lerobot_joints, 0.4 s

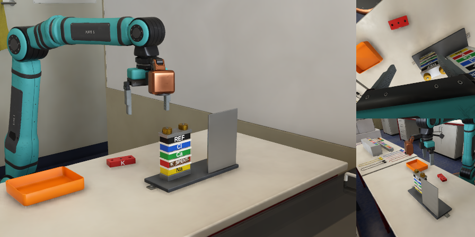R joints 8 7 82 0 92 29, 718 -89 210, 0 0 -100, 60 80 0, 109. Camera 1418 -1216 521, -45 85 -25, 88 47 0
{"j1.pos": 7.8, "j2.pos": 6.6, "j3.pos": 81.7, "j4.pos": 0.2, "j5.pos": 91.5, "j6.pos": 29.4, "grip.pos": 99}

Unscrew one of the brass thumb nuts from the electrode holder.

{"j1.pos": 8.3, "j2.pos": 10.0, "j3.pos": 74.8, "j4.pos": 0.3, "j5.pos": 94.9, "j6.pos": 85.2, "grip.pos": 75}
